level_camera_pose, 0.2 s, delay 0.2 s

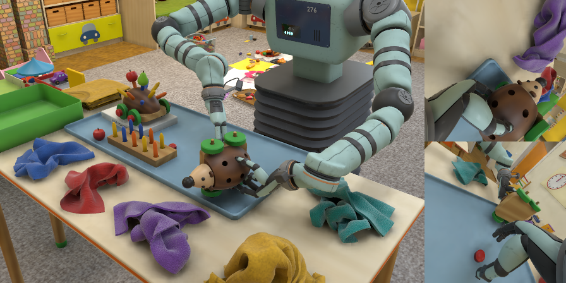R 16 552 1022, 1 100 1, 6 0 -100, 63, tips 12 2 105, 20 77 105, 5 77 105. L 52 522 821, -80 -19 56, 16 -98 -11, 34, tips 14 -7 104, 14 -69 105, 6 -38 53. Base. Camera 609, 0 47 88, 100 1 0
R504638505501600501506500400063t500500500i500500500m500500500 L513631455420481556516402489034t500500500i500500500m500500500 B500500500

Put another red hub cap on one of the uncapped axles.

R504640505501600500506500400041t500509500i500491500m500490500 L513630455420480557516402489018t499471494i502524497
